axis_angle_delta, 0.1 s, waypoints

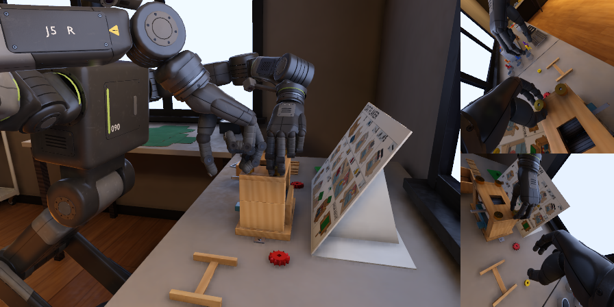R 447 -245 221, 0 0 -100, 85 53 0, 40, tips 15 19 124, 24 74 125, 6 74 125, -10 40 66, -21 39 59. L 509 -70 165, 0 -1 -100, 6 100 -1, 20, tips 20 -30 124, 25 -67 127, 3 -63 125, -10 -43 56, -22 -41 51. Base. Camera 573 -701 377, -25 93 -28, 97 25 -2

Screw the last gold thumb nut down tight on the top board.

right rotation: 0.55 -0.84 -0.01 0.4; gripper: 4.0; thumb: 0.0 0.0 0.0; index: 0.0 0.0 0.0; middle: 0.0 0.0 0.0; ring: 0.0 0.0 0.0; little: -0.1 0.0 0.0
left position: -0.5 -0.2 0.0; rotation: 0.40 0.44 -0.80 0.6; gripper: 3.7; thumb: -0.4 0.8 0.0; index: -0.1 -0.7 -0.1; middle: 0.3 -1.2 -0.1; ring: 0.0 0.2 0.6; little: 0.0 0.2 0.6
base: 0.0 0.0 0.0
